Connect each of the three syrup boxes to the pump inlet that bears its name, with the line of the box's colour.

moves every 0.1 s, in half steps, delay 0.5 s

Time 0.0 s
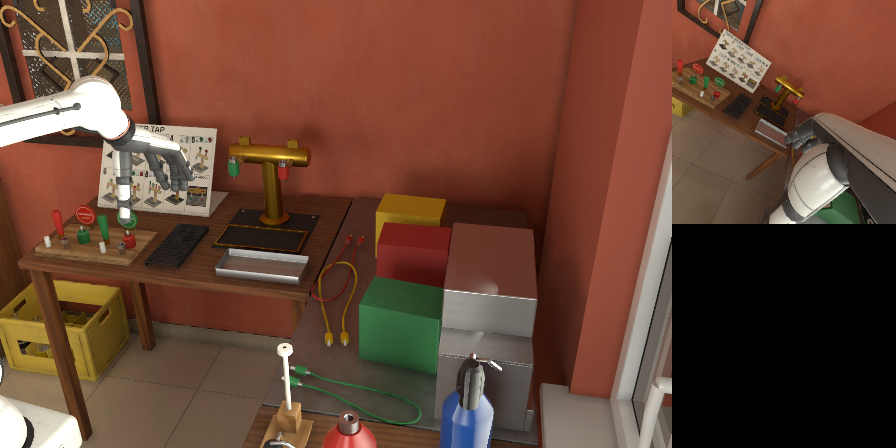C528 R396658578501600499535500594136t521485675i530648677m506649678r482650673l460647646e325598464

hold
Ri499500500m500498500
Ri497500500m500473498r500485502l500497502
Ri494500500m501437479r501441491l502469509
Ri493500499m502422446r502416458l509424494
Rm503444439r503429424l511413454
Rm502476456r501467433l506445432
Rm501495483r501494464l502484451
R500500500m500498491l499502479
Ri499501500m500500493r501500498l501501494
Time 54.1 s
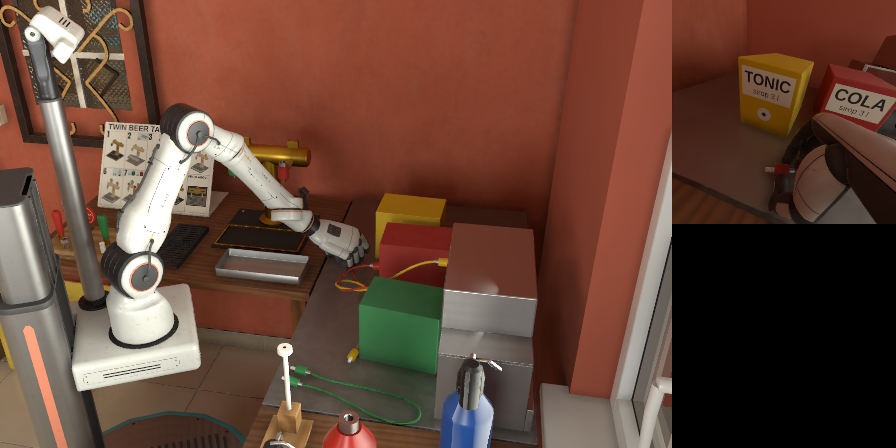C528 R503768692513591539597495478007t525544655i526584657m509562605r486557594l470555585e410635625

Rt501514494m500500496r500501496l500501497
Rm500500496r500501496l500500497
R498496498
R498476498m500500496r499501496l500501497
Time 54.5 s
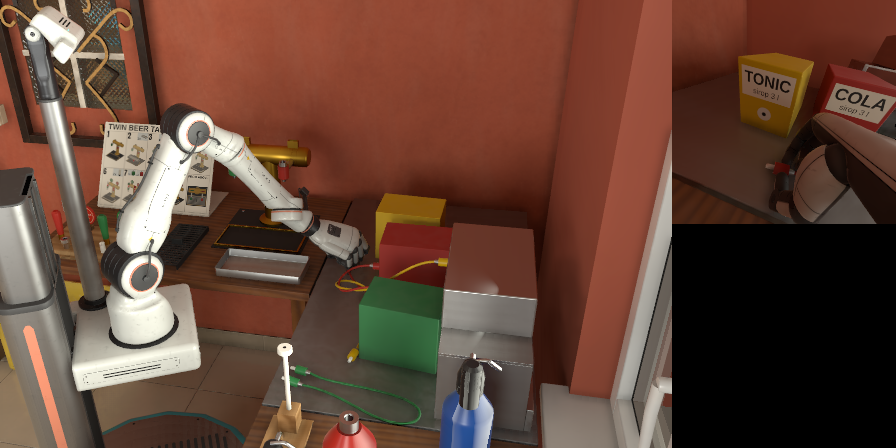C528 R503768692513591539597495478003t525547654i526581654m509562600r486557589l470557581e410635625

R496452497500502498500m500500496l500501497
R488430488500510498500t501516492i502486493m500501496r499501497l500501497
R473420477502520498500r500502498l500501498
R458414469505528497500m500502498
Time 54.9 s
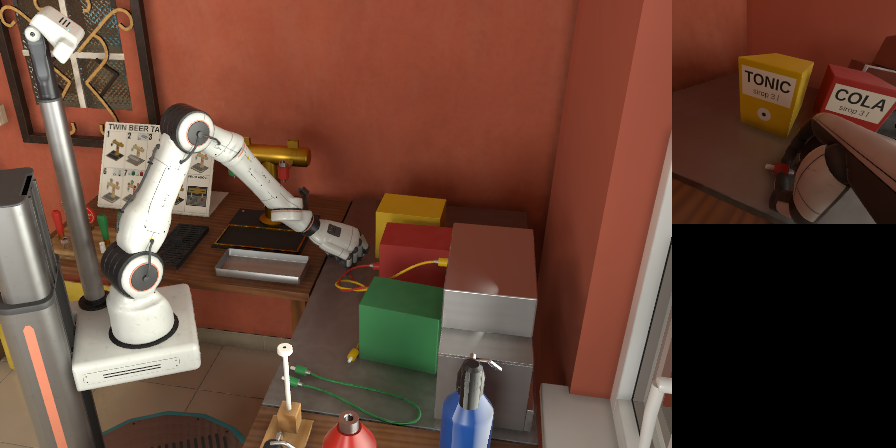C528 R503768692513591539597495478004t525547654i526581656m509562595r486558584l470558576e410635625

R448414461502534498500t501519491i503484492r500502499
R442412456502536500500t502522489i504481490
R441416454502534502500t503525487i505478488
R441416454502532502500t503528484i505476485
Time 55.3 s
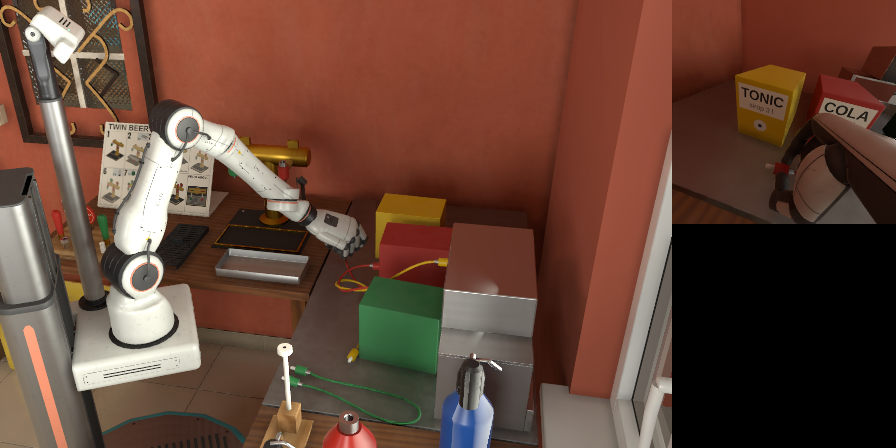C528 R502757691517591539596494472004t525547654i526581656m509562590r486559581l469559573e405631622

R439416454501534504500t504531482i506473483
R441416454501534506500
R443414450501534506500t504532481i506472483
R452418446503534507500
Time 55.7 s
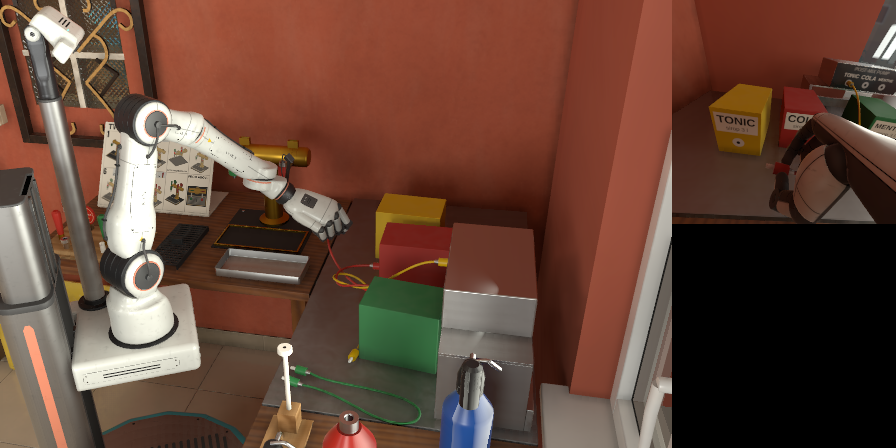C528 R492738682529589536586493449004t525547654i526581655m509564589r486561580l469559572e389624611

R461420441503534507500
R485436433503534509500
R510450425504536511500
R540468415505536509500
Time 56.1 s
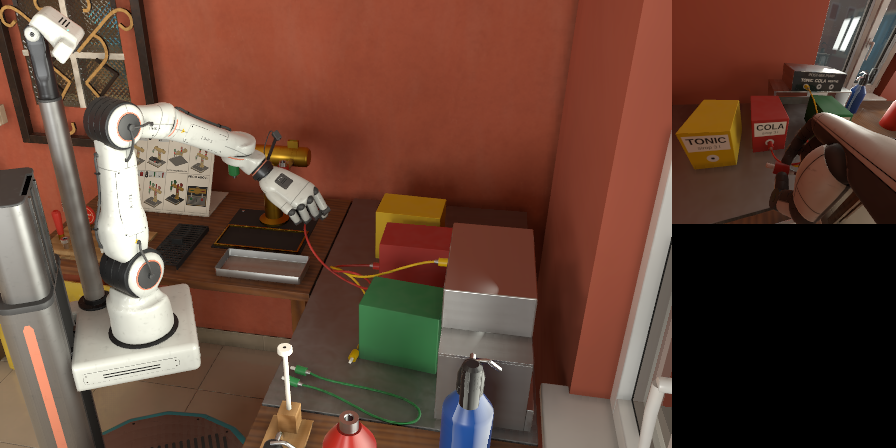C528 R480719672536589529571495429004t525547654i526581655m509564589r486561579l469559572e377621599

R561482413505532507500
R573496413503530505500
R579500414503528505500
R578504417504524503500
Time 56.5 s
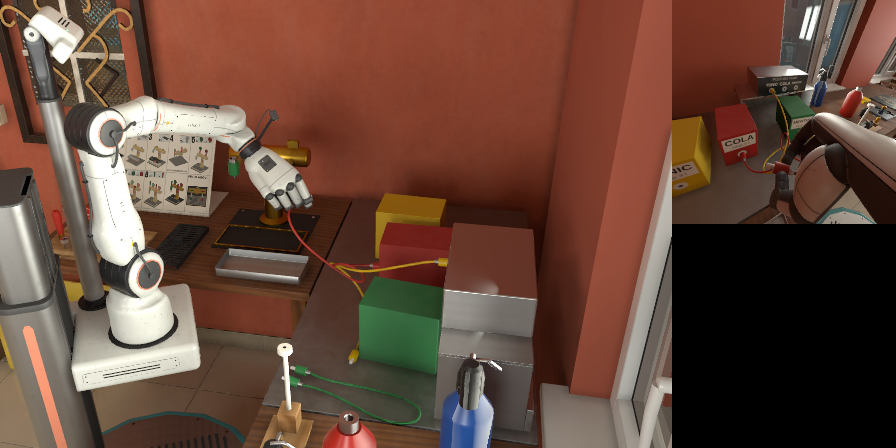C528 R474704659538589523551500414003t525548654i526581656m509564589r486561579l469559572e371621589

R580506418504524501500
R580508418504524501500
R580510420502524500500
R580510420502524500500
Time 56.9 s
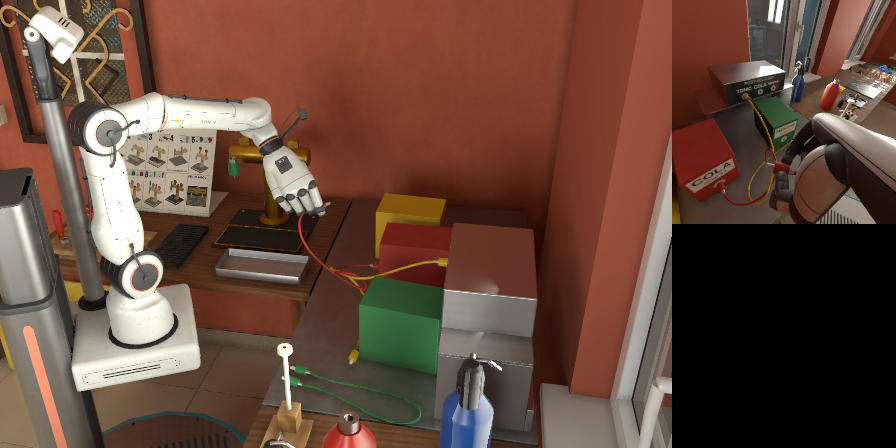C528 R487701640538591518530507405003t525548654i526581656m509564589r486561579l469559572e371621592

R580512422504522501500
R580516420504522499500
R580520420504522499500
R580522420504522499500
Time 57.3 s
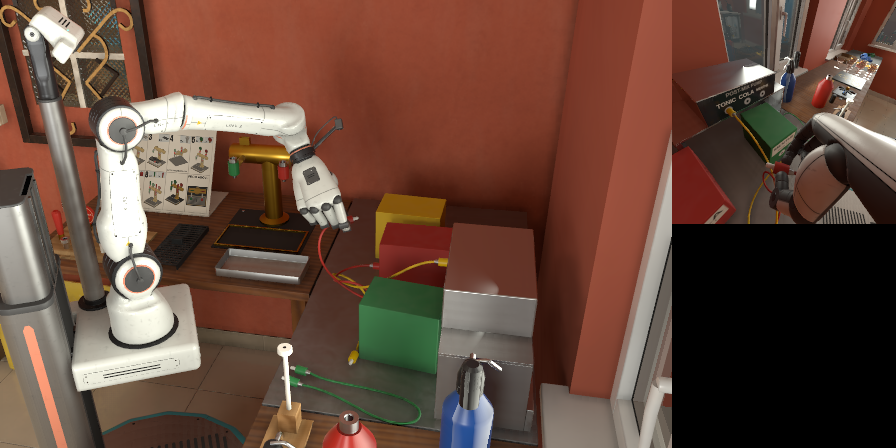C528 R504703623538591516513512402003t525548654i526581656m509564589r486561579l469559572e379621597

R580526422504522499500
R576532429504520499500
R571536435506518499500
R557534447504514499500
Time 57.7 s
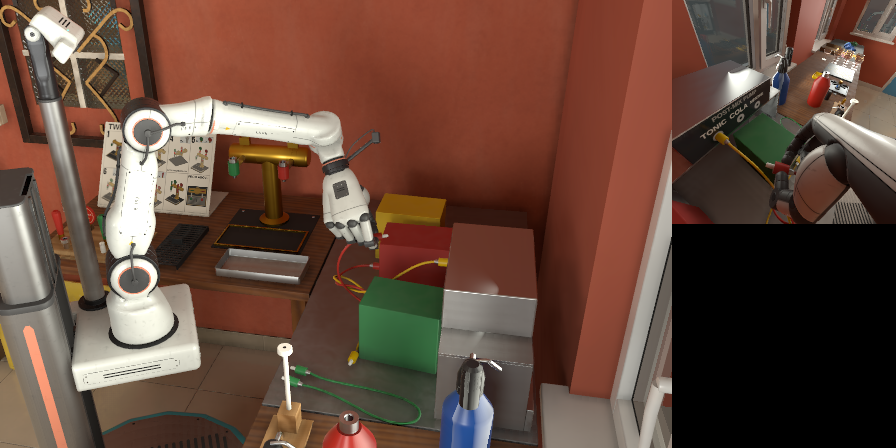C528 R521706607539591513497516401003t526548654i526581656m509564589r486561579l469559572e393624601

R541526462503510496500
R519512481501506496500
R506502491
Rt503531482i506473485
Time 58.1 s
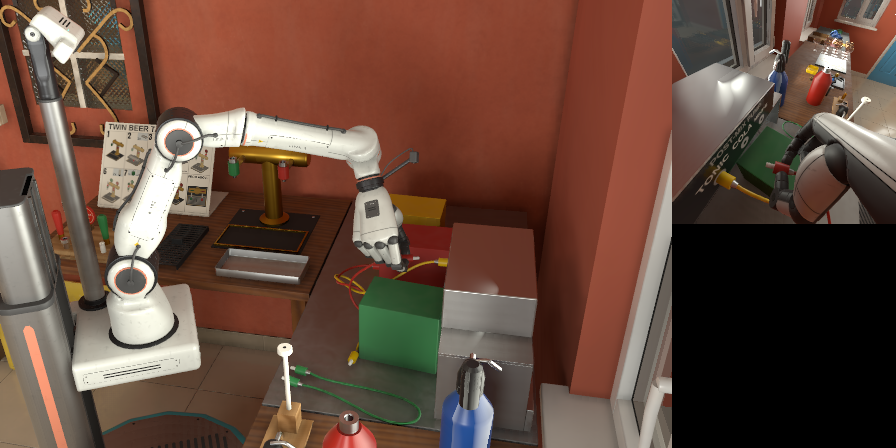C528 R538712591540591512482520404003t526548654i526581656m509564589r486561579l469559572e411629601

Rt502527485i505477488m500501498r499502498l500501499
Rt502523487i504480490m500501497r499501497l500501497
Rt501519490i503484493m500501497r500501497
R502500498500502500500t500516491i502487494m500500499r500501499l500500499
